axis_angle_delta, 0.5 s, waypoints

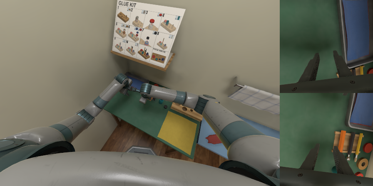R 570 0 78, 30 -2 -95, 88 -37 29, 43. L 637 157 78, 28 -5 -96, 88 -37 28, 43. Base. Head 6 54. Camera 129 8 799, 58 6 -81, 10 -100 0

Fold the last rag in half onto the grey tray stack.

right position: -6.9 -9.0 -0.8; rotation: 0.31 0.95 0.00 3.7; gripper: 4.8
left position: -6.7 -9.0 -0.7; rotation: 0.36 0.93 0.02 3.6; gripper: 4.8
base: 0.0 0.0 0.0
